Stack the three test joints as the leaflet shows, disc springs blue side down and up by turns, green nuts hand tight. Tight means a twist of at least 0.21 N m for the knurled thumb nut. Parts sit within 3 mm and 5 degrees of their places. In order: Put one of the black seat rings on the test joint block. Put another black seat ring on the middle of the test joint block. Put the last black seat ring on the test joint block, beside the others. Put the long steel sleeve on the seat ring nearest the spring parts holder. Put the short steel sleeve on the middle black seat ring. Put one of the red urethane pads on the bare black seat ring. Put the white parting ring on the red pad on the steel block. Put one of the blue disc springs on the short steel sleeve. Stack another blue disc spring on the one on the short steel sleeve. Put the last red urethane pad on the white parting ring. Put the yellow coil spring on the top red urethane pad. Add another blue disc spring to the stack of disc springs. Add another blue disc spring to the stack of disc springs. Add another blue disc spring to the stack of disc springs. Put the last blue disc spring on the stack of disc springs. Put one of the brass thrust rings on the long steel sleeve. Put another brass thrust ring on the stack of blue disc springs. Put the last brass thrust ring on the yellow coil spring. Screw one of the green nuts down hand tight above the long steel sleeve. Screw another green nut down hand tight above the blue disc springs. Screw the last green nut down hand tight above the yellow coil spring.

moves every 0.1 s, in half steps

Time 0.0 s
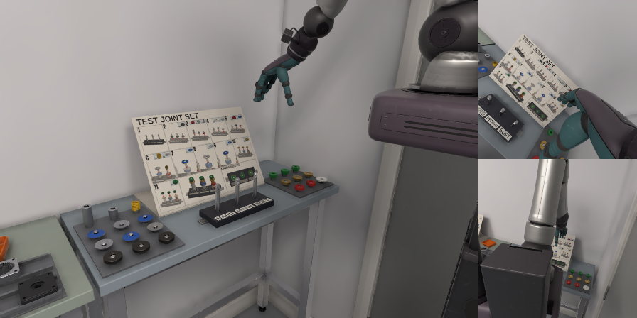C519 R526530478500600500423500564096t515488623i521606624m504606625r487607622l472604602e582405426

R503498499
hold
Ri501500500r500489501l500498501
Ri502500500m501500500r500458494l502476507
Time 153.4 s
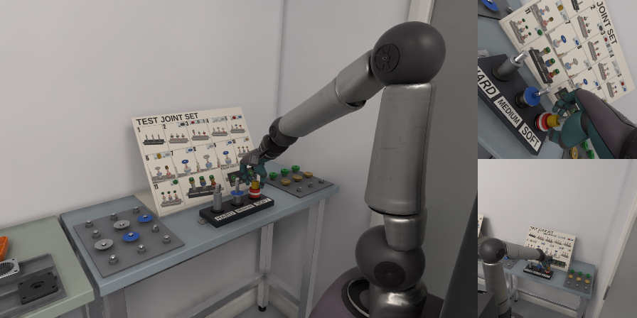C519 R515593471517594528424495564032t515524624i524571626m506571625r490542559l478540554e564499373

Rm501500500r500499504l500499503
Rr500501503l500500503
R503496499r500500502l500500502
R503482499r500500502
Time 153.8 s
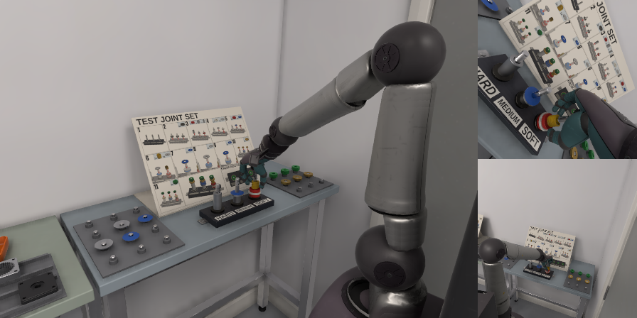C519 R515593471517594528424495564033t515523624i524571626m507571625r490541564l478540558e564499373

R503466499
R501444498r500499501l501500501
R501432498r500499501
R502432501r500499501
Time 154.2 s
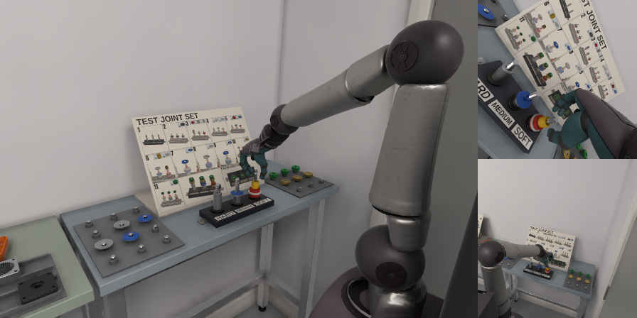C519 R515585470517594528424494564033t515523624i524571626m507571625r490540565l479539559e568498371

R502446501
R502468501r500500501
hold
hold
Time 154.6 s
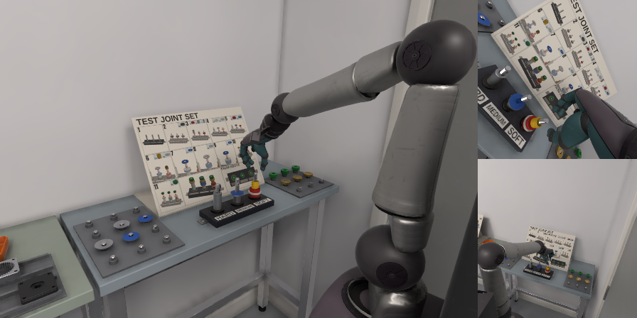C519 R515578471517594528424494564033t515523624i524571626m507571625r490540566l479539559e572498370

R501498498
hold
hold
hold
Rt500498501i500501500
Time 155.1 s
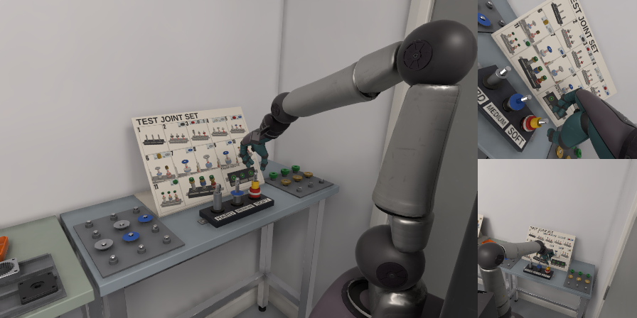C519 R515578471517594528424494564033t515523624i524571626m507571625r490540566l479539559e572498370

Rt500491502i499510502m499492496
Rt500479502i496522501m498481479
Rt500471499i494527499m499474460
Rt500474497i493523496m501483459
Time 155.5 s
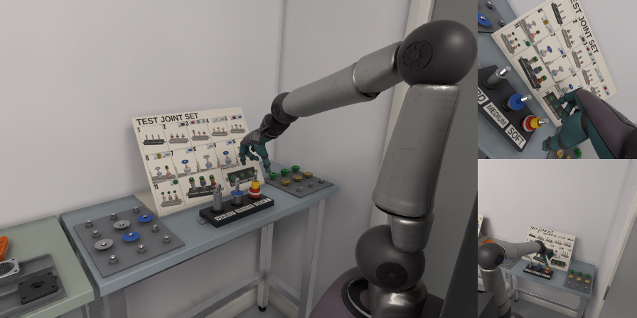C519 R515578471517594528424494564058t515498626i519597627m505546594r490540566l479539559e572498370

Rm501495476
Rm501498491
Rm500500495
hold
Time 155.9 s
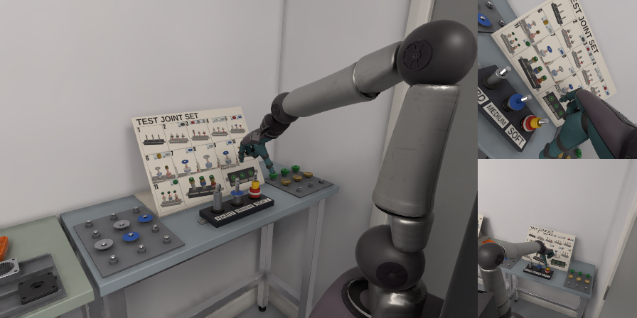C519 R515578471517594528424494564071t515488623i516605624m506543577r490540566l479539559e572498370

Rm500500497
R497494498t500511501i499484500
R490486494i499482497
R469480482t500513500i500485494
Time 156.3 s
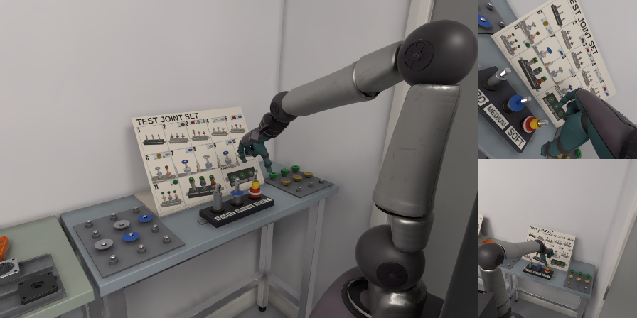C519 R514577470517594528424495564056t515497624i515591624m506543574r490540566l479539559e572498370

R443482471t500510496i501487484
R415486458497498501500t500512489
R396492448493494503500t501512484i500497493
R384494443487490506500t500506489i500499497
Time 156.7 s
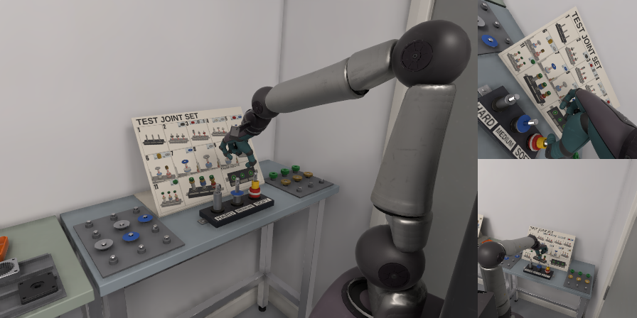C519 R499575463516595527423495563033t516514611i516579609m506543574r490540566l479539559e570498370

R381496441483486508500t500504493i500499499
R381498441477484509500t499501501i500498499r500500499
R379498440476480511500t500502498i500500499r499500500e434508510
R381498441474478512500i500500499r499500500
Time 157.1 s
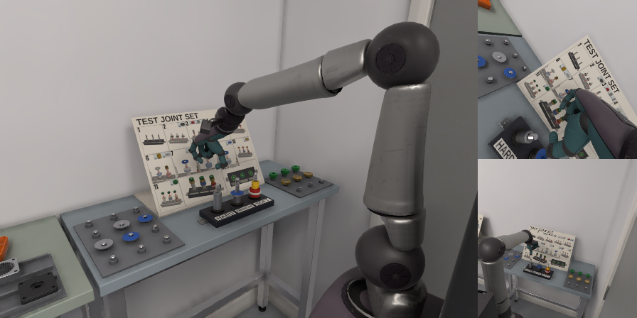C519 R478575453509598516417499556029t515516608i516577607m506543574r490540566l479539559e561499373

R381498441472476511500i500501500r500500501
R382498444471476512500r501500500
R382498444470476514500i500500501
R380500443470476514500
